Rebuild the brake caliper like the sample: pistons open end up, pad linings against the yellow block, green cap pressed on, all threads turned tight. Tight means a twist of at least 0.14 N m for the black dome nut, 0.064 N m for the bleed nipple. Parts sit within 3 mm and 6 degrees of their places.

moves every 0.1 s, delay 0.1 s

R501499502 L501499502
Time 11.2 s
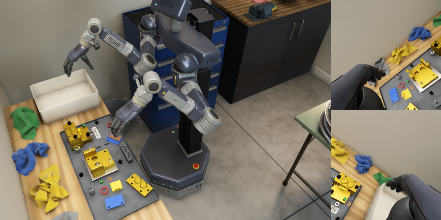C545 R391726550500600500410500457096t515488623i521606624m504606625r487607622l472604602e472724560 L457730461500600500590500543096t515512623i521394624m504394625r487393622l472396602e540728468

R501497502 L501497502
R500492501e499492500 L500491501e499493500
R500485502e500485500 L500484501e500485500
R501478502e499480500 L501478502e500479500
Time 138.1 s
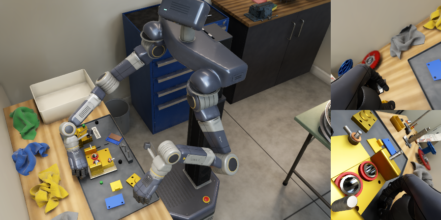C545 R394810456483598488559500419013t515533625i524561626m506561626r490540566l479540559e425740543 L475766400500600500578500562011t515472624i515434626m506457574r490460566l478461560e559758434

Rt501517494i498493497m500494497r500500497l500500497
Rt502521492i498490497m500491496l501500497
R500499501r500500497
R500494501i498489496r500500497l501501498
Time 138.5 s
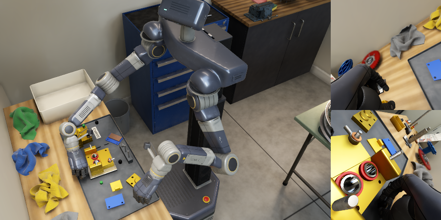C545 R394810456483598488559500419010t515536624i524561625m506560625r490540563l479540557e425740543 L475766400500600500578500562011t515472624i515434626m506457574r490460566l478461560e559758434

R500486501l500500498
R501475502t502517494i498488496r500500497l500500498
R502468503500498500500t502514495i498490497m499493497r500500497l500500498
R504465503500495500500t502512496i498491497m499494497l500501498
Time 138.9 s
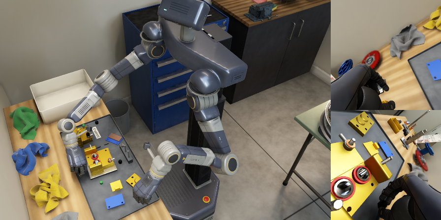C545 R394802456483598488560500420010t515536624i524561625m506560625r490540560l479540554e423739546 L475766400500600500578500562011t515472624i515434626m506457574r490460566l478461560e559758434

R506465503500493500500r500501497l500501498e490485504
R509466505500487499500m500494498l500501498
R512468507500481499500
R517474508500474500500t501513496r500501499l500501499
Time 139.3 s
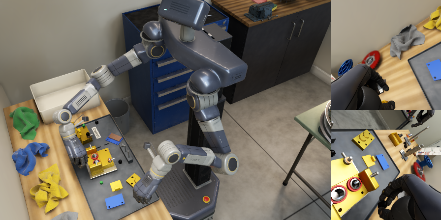C545 R397787457486598485572500431010t515536624i524561625m505560625r490541557l478541552e419733548 L475766400500600500578500562011t515472624i515434626m506457574r490460566l478461560e559758434

R522482510500467500500t502515495i498490497m500493497
R523490511500465500500t502517494m500492497r500501499
R523495510500465500500t502518493i498489496m500492496r499501499
R523498510501464500500r499502499e505487475
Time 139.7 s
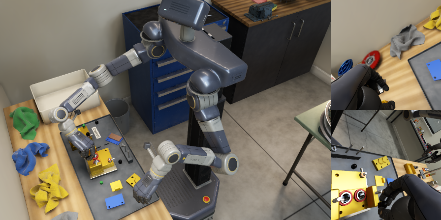C545 R407780461494598480596500473009t515536624i524561626m505560625r490542556l478542551e418728543 L475766400500600500578500562011t515472624i515434626m506457574r490460566l478461560e559758434

R523499511501464500500e505486475
R523499511500464500500
R523498510500464499500
R523500510501465500500
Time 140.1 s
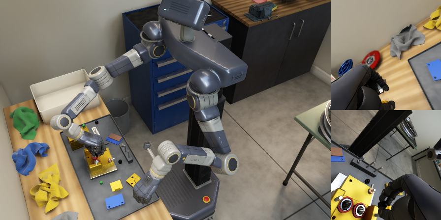C545 R417780465506598479596500528009t515536624i524560625m505559624r489543556l478542551e420724534 L475766400500600500578500562011t515472624i515434626m506457574r490460566l478461560e559758434

R522504510501466500500
R519513509500471500500
R515521507500478500500
R509522505500487500500t501514495i498491497m501494498
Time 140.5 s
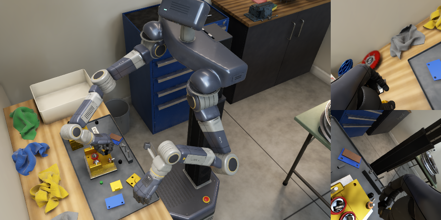C545 R426784468514598485572500569009t515536624i524560625m505559624r489543556l478542551e425723526 L475766400500600500578500562011t515472624i515434626m506457574r490460566l478461560e559758434

R503517503500495500500t501511496i498492497m501495498
R501509502
R501503502t501512496
Ri498493498m500495498
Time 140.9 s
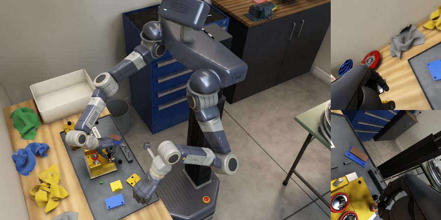C545 R428790469516598486566500575010t515535624i524560625m506560625r489543556l478542551e428726523 L475766400500600500578500562011t515472624i515434626m506457574r490460566l478461560e559758434

hold
R500499501
R500500500503500502500
R501500499505500503500
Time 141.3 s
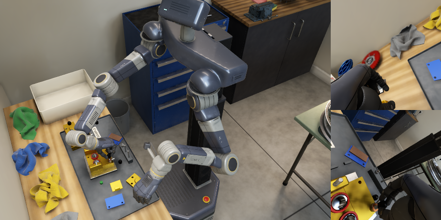C545 R428791469515598487567500575010t515535624i524560625m506560625r489543556l478542551e428726523 L475766400500600500578500562011t515472624i515434626m506457574r490460566l478461560e559758434

R502501498506500504500
R502502499505500504500
R501503500
R500504501
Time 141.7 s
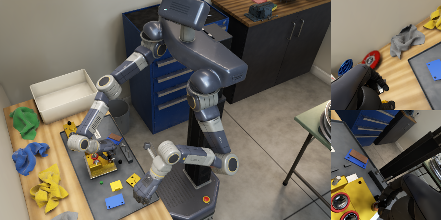C545 R428792468510599495566497575010t515535624i524560625m506560625r489543556l478542551e432724517 L475766400500600500578500562011t515472624i515434626m506457574r490460566l478461560e559758434

R500505502500499500500
R500505502t501513496i498491497
R501503502t501512496i498492497
hold
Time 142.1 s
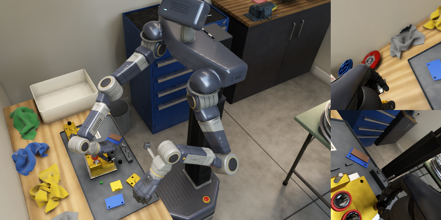C545 R428794468510599495566497575010t515536624i524560625m506560625r489543556l478542551e434724515 L475766400500600500578500562011t515472624i515434626m506457574r490460566l478461560e559758434

R500500502t502514495i498491496m500493497
Rt502516495i498490497
R500500502500502500500t502518493i497489496m500492496
R500500502500506500500
R500500502500512500500t502517494
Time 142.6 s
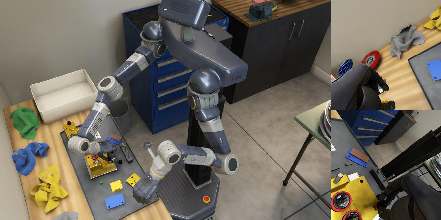C545 R428794468510599495568497574009t515536624i524560625m506560625r489543556l478542551e434725515 L475766400500600500578500562011t515472624i515434626m506457574r490460566l478461560e559758434

R500500502500521500500e486503518
R501500503499531500500
R501501503499542500500
R501500503500550500500
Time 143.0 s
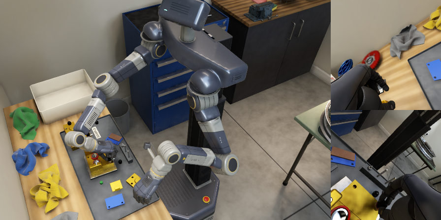C545 R428794468507599492590497543009t515536624i524560625m506560624r489543556l478542551e428727524 L475766400500600500578500562011t515472624i515434626m506457574r490460566l478461560e558758434

R501500503500554500500e488528562
R502501503499556500500
R502500503499557500500e506530562
R502500502499556500500
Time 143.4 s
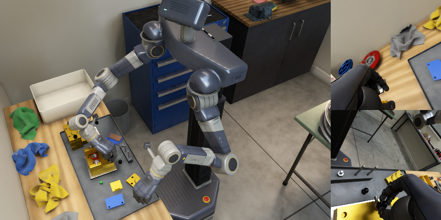C545 R428794469498599490593498462009t515536624i524560625m506560624r489543556l478542551e422740551 L475766400500600500578500562011t515472624i515434626m506457574r490460566l478461560e559758434

R502500502499553500500
R502500501499551500500
R503500501500549500500
R502499500499547500500
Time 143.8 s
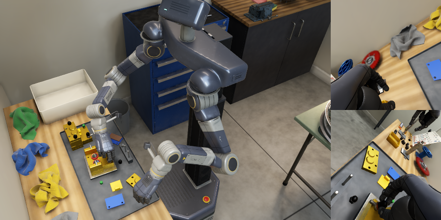C545 R428794469491599494537498407009t515536624i524560625m506560624r489543556l478542551e430751570 L475766400500600500578500562011t515472624i515434626m506457574r490460566l478461560e559758434

R502499500499547500500
R502499499500549500500
R502499499500551500500e526519476
R501499499500554500500
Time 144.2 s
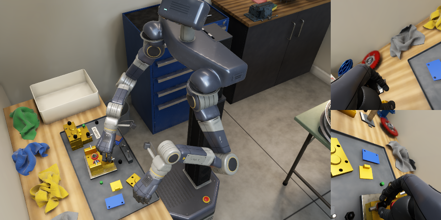C545 R429794469490599501465498406009t515536624i524560625m506560624r489543556l478542551e444762570 L475766400500600500578500562011t515472624i515434626m506457574r490460566l478461560e558758434

R501500499500556501500e507502457
R500500499500557501500
R500500499500557500500
R499500499501557500500e501482443
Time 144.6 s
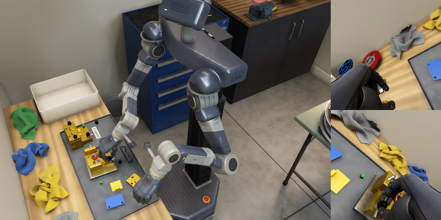C545 R429794469494600508406497465009t515536624i524560625m506560624r489543556l478542551e448764553 L475766400500600500578500562011t515472624i515434626m506457574r490460566l478461560e558758434

R499500500501552500500
R500499500501536501500t504518493m500493497
R501499501501520500500
R500499500500513500500e507497486
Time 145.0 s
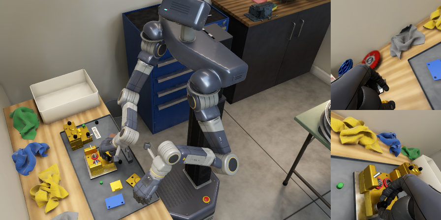C545 R429794468500599511404497529009t514536624i524560625m506560624r489543556l478542551e450758533 L475767400500600500578500562011t515472624i515434626m506457574r490460566l478461560e558758434

R500498500500512500500e520502486
R500498500500512500500t504517495i498491497e533506485
R500499501500512500500t505519493i498490496e533504484
R500499501500512500500e526500484
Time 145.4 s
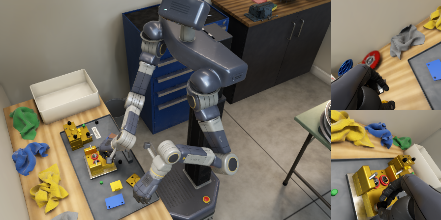C545 R429794468502599510412497547010t514535624i523560625m506560625r489543556l478542551e459759528 L475766400500600500578500562011t515472624i515434626m506457574r490460566l478461560e558758434

R499499501501512500500e521496484
R499499501500514500500e519493482
R499499501500520500500e521487477
R498499501500525500500e521479470
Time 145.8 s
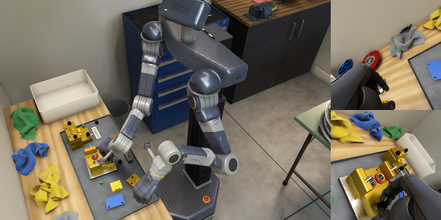C545 R429794468505599510424497565010t515535624i524559625m506560624r489543556l478542551e469758521 L475766400500600500578500562011t515472624i515434626m506457574r490460566l478461560e558758434

R498499501500528500500e516473469
R498499501500530501500e507469470
R498500502500536501500e496462469
R498500502500539500500e484458473
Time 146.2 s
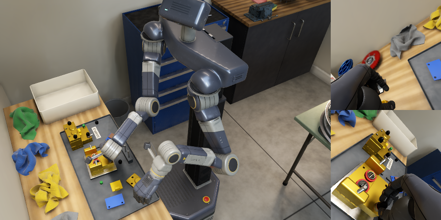C545 R429794468508599507460497592009t514535624i523559625m506560624r489543556l478542551e476747508 L475766400500600500578500562011t515472624i515434626m506457574r490460566l478461560e558758434

R499499501500532500500
R499499501500522500500e482478491
R499499502499512500500
hold
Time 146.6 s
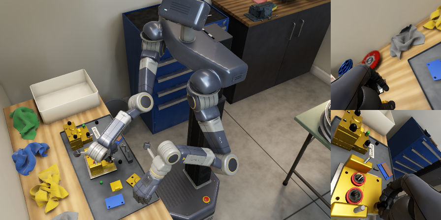C545 R428794468511599503501497600009t515536624i524560625m506560625r489543556l478542551e469734500 L475766400500600500578500562011t515472624i515434626m506457574r490460566l478461560e558758434

hold
hold
R499499501500498500500t504513496i499493498m500494498
R500499501500495501500t501504499i500498499m500498499
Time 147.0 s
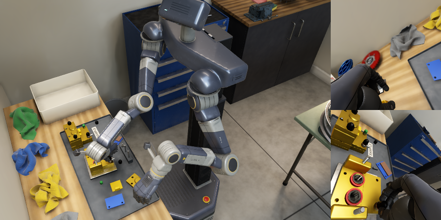C545 R428794468510599503502497600009t515536624i524560625m506560625r489543556l478542551e469733500 L475766400500600500578500562011t515472624i515434626m506457574r490460566l478461560e558758434

R500499502499491502500t500499500i500501500m500501500
R500499502498485503500t499498500i499502500m500502500
R501499502498476503500t500497500i499503500m500504500
R503499502498466503500t500495500i500505500m500504500
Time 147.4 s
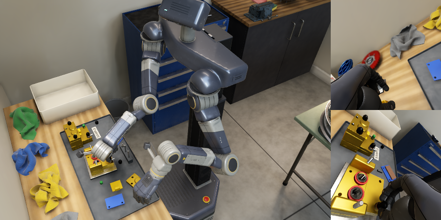C545 R428794468506600503484498599014t514533624i524562625m506563625r489543556l478542551e474737501 L475766400500600500578500562011t515472624i515434626m506457574r490460566l478461560e558758434

R504499502498455503500t500492500i500505500m500507500r500499502l500500503
R504499502498447503500t500493500i500504500m500504500r500498506l501498505
R503499502497444502500t500496500i500503500r500498504l501498506
R502499503498444500500r500498506l501499503e512536552
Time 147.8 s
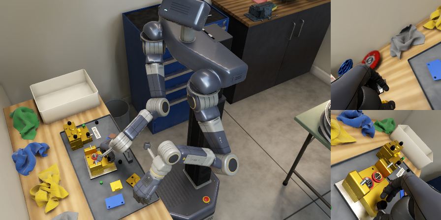C545 R429794468501600502423500564027t515526624i524567625m506568625r490542559l478541555e488755515 L475766400500600500578500562011t515472624i515434626m506457574r490460566l478461560e558758434

R501499502499443500500r500499505l500500502
R501499502499443500500l500500502
R501499502500444500500
R500499503500444500500r500500501
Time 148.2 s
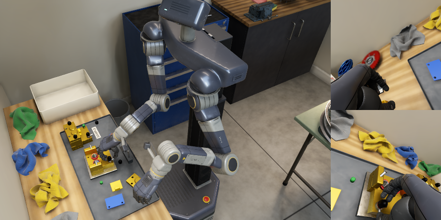C545 R430794469501600500402501482028t514525624i524568625m506568625r490540565l478540558e490769538 L475766400500600500578500562011t515472624i515434626m506457574r490460566l478461560e558758434

R500500503500447500500l501499501
R499500502499450500500
R499499502499451500500
R498499502500451500500
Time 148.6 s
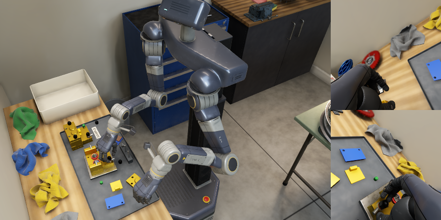C545 R430794469500600501445500416028t514525624i524568625m506568625r490540566l479539559e486772550 L475766400500600500578500562011t515472624i515434626m506457574r490460566l478461560e558758434

R498500502500449500500e485493473
R499500501500446499500
R499499501500444500500
R498499501500443500500
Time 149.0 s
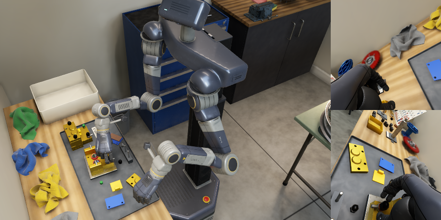C545 R429794469500600501522501402028t514525624i524568625m506568625r490540566l479539559e479770540 L475766400500600500578500562011t515472624i515434626m506457574r490460566l478461560e558758434

R499500501500443500500
R499499501500443500500
R499499501500449500500
R499499501500460500500
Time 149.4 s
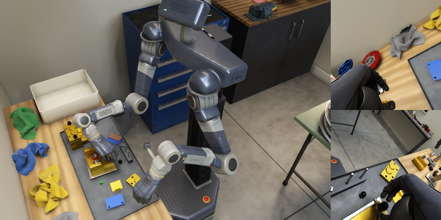C545 R429794469500600500589500454028t514525624i524568625m506568625r490540566l479539559e461760527 L475766400500600500578500562011t515472624i515434626m506457574r490460566l478461560e559758434

R500499501500469500500
R501499500499472500500
R502500500499470500500e476481496
R501500500500466500500e470476498
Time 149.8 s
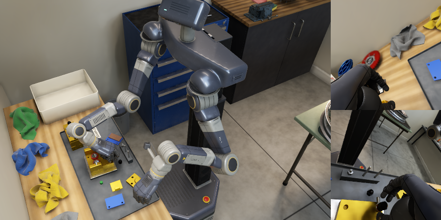C545 R429794469500600500600500502028t514525624i524568625m506568625r490540566l479539559e452751521 L475766400500600500578500562011t515472624i515434626m506457574r490460566l478461560e559758434

R499501502500466500500e475473493
R500501501500471500500e485477490
R501500501500479500500
R501499501500488500500
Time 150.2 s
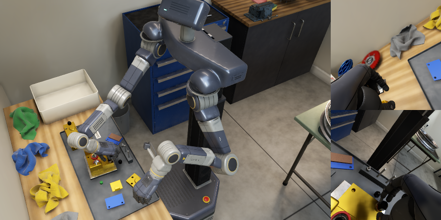C545 R428795469500600500588500547028t514525624i524568625m506568625r490540566l479539559e442741519 L475767400500600500578500562011t515472624i515434626m506457574r490460566l478461560e559758434

hold
hold
Rt501504500i500497500m500497500
R501500502500501500500t501505500m500496500
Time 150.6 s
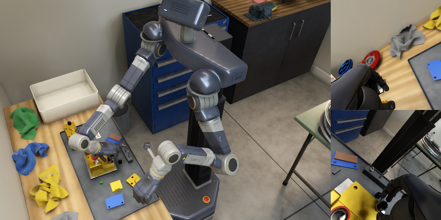C545 R428795469500600500585500553028t514525624i524568625m506568625r490540566l479539559e442739517 L475766400500600500578500562011t515472624i515434626m506457574r490460566l478461560e559758434

R501500502500502500500i500497500
R501499501499502500500t500504500i500496500m500496500
R501499501499503500500t500503500m500496500
R500499502500505500500t500503500i500496500m500496500
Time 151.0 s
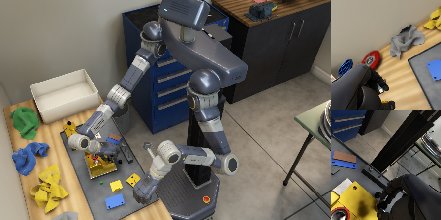C545 R429795468500600500586500551018t515531624i524564625m506563625r490540566l479539559e442739518 L475766400500600500578500562011t515472624i515434626m506457574r490460566l478461560e559758434

R500499502500508500500t500504500i500496500m500496500
R501500502500512500500t500504500m500496500
R501500502500521500500t500499500i500496500m500496500
R501500502500530500500t501506498i499499499m500499499e499517519
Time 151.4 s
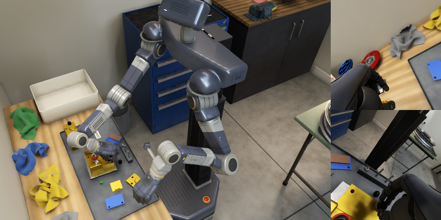C545 R428795469500600500593500536013t515532625i524561625m506559625r490540566l479539559e442741520 L475766400500600500578500562011t515472624i515434626m506457574r490460566l478461560e559758434

R501500502500541500500t502513496i499496498m500497498r500500497l500500498
R500499501499550500500t503519494i499495498m500495497
R501499502499553500500i499494498l501500497
R502499502500554500500i499493498m500494498r500500497
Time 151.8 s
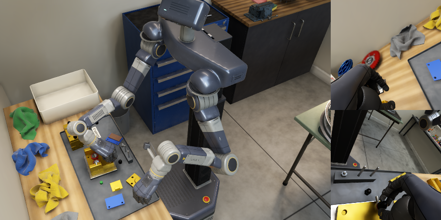C545 R428795468500600500596500471010t514534624i524560625m506559624r490540563l478539557e445753531 L475766400500600500578500562011t515472624i515434626m506457574r490460566l478461560e559758434

R502499501500554500500l501501498
R502499501499554500500r500500497l501501498
R502499501499555500500r500500497l500500498
R502499501500554500500t504517494l500500498
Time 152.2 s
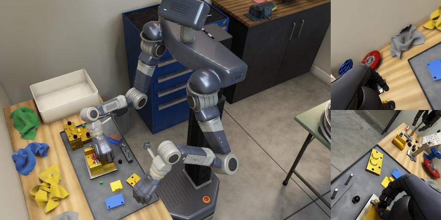C545 R428795469500600500543500410010t514534624i524560625m506558625r490540561l479540555e459767544 L475766400500600500578500562011t515472624i515434626m506457574r490460566l478461560e559758434

R502499500500553500500r500501497l500500498
R502499500500552501500
R502498500500552501500i498492498l500501498e525505507
R501498500499553501500e523502496
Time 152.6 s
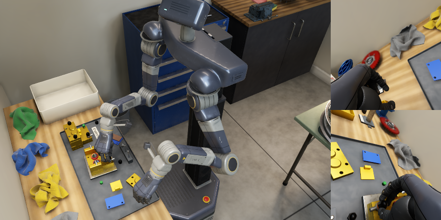C545 R428795469501600501463501407010t515535624i524560625m506558625r490541558l479540553e473772553 L475766400500600500578500562011t515472624i515434626m506457574r490460566l478461560e559758434

R501499499500553501500t504516495i498492497r500501499
R501499499500553501500
R500499500500553501500
R500499500500553501500t503517494r500501499l500501499
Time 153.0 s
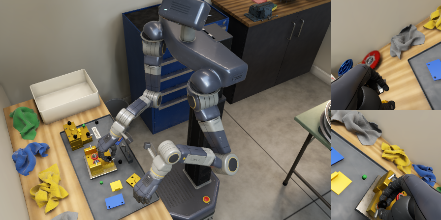C545 R429795469501600500407501463010t515534624i523560625m506558625r490542557l478541551e479772550 L475766400500600500578500562011t515472624i515434626m506457574r490460566l478461560e558758434

R500498499501554501500e502483453
R499498500501555500500
R499499500500555500500
R499499500501554500500
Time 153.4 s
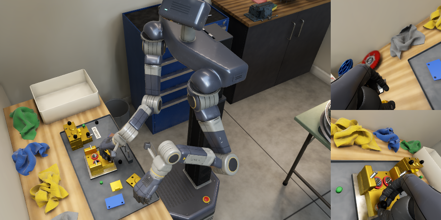C545 R429795469501600499410501543010t515534624i523559625m506557624r490542556l478542550e479766532 L475766400500600500578500562011t515472624i515434626m506457574r490460566l478461560e558758434

R499498501501551500500
R498498501500548500500e495463458
R498499502500546500500e498459460
R499499502501544500500e492456464
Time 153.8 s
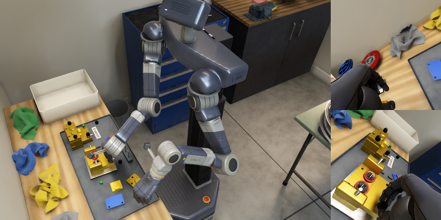C545 R429795469500600499466501594010t513533624i523559624m506557624r490542556l478542550e478752512 L475766400500600500578500562011t515472624i515434626m506457574r490460566l478461560e558758434

R499499502501538500500t506518494i499495499r499501500e485462474
R499498502501528500500
R499498502500518500500
R499498502500508501500
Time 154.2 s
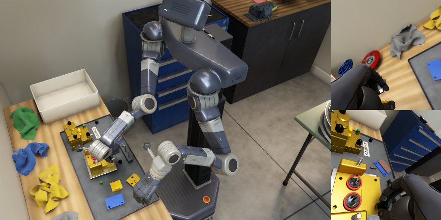C545 R429795468501600500516500599010t514533624i523559625m506557625r490543556l478542550e473737501 L475766400500600500578500562011t515472624i515434626m506457574r490460566l478461560e558758434

hold
hold
hold
R499498502500498500500t503510497i500496499m500497499
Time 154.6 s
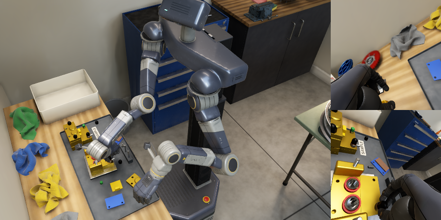C545 R429795468500600500520500598010t515534624i523559625m506558625r490543556l478542550e471736501 L475766400500600500578500562011t515472624i515434626m506457574r490460566l478461560e558758434

R499497503500495500500t500501500i500499500m500499500e504498498
R499496503500490500500t500498500i500501500m500501500e509501499
R499494502500485500500t500498500i500503500m500503500e512505501
R500494501500475500500t501498500i500505500m500504500
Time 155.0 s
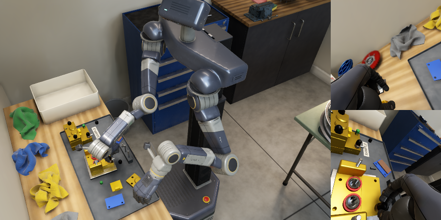C545 R428794469500600500510500599014t514530625i523560625m506559625r490543556l478542550e474736501 L475766400500600500578500562011t515472624i515434626m506457574r490460566l478461560e558758434

R501495501500466500500t501495500i500508500m500508500r500499502l500499501
R502497501500457501500t501494500i500506500m500508500r500497503l500499503
R502499501500449501500t500496500m500506500r500498506l501498506
R502499501501445500500r500500504l501499504
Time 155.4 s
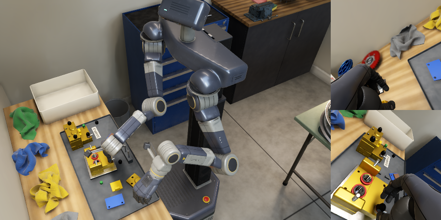C545 R428793469500600499455501589027t515525625i523567625m506567625r490541558l478541552e484746507 L475766400500600500578500562011t515472624i515434626m506457574r490460566l478461560e558758434

R501499501501444500500r500500503
R500499501500444500500r500500502l501499503
R500499502500445500500r500500502e503528547
R501499502500445500500r500500502
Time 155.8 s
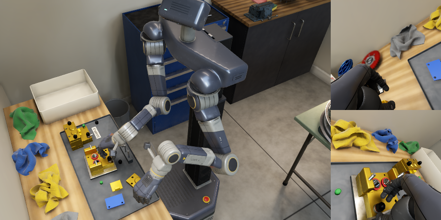C545 R429793469500600500403500524029t515525625i523568625m506568625r490541563l479539557e490763527 L475766400500600500578500562011t515472624i515434626m506457574r490460566l478461560e558758434

R501499501500445500500r500500502l500500502
R500499501500446500500r500500502
R500500502500447500500
R500500502500449500500r500499501
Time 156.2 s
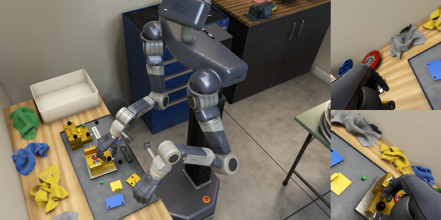C545 R429793469500600501417501444029t515525625i523568625m506568625r490541565l479539559e488771545 L475766400500600500578500562011t515472624i515434626m506457574r490460566l478461560e558758434

R499500501500450500500
R499500501500449500500
R500499501500448499500e483492475
R500499501499447499500
